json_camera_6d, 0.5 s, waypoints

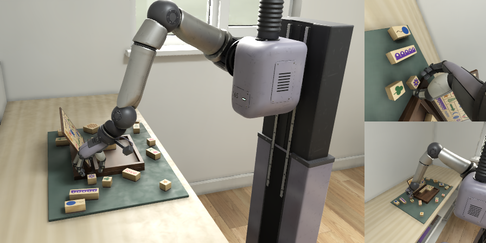R -267 144 1044, -10 80 58, -95 9 -30, 37, tips 12 15 105, 20 64 105, 5 64 106, -8 34 55. Base. Camera 580, 3 -93 -37
{"arm": {"position": [-0.267, 0.144, 1.044], "rotation": [0.292, 0.587, -0.755, -0.951, 0.092, -0.296], "gripper": 0.037, "thumb": [0.012, 0.015, 0.105], "index": [0.020, 0.064, 0.105], "middle": [0.005, 0.064, 0.106], "ring": [-0.008, 0.034, 0.055]}, "base": [0.000, 0.000, 0.000]}

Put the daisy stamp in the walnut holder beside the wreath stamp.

{"arm": {"position": [-0.268, 0.162, 1.051], "rotation": [0.294, 0.586, -0.755, -0.950, 0.093, -0.297], "gripper": 0.037, "thumb": [0.013, 0.014, 0.105], "index": [0.020, 0.065, 0.105], "middle": [0.005, 0.064, 0.106], "ring": [-0.008, 0.034, 0.055]}, "base": [0.000, 0.000, 0.000]}
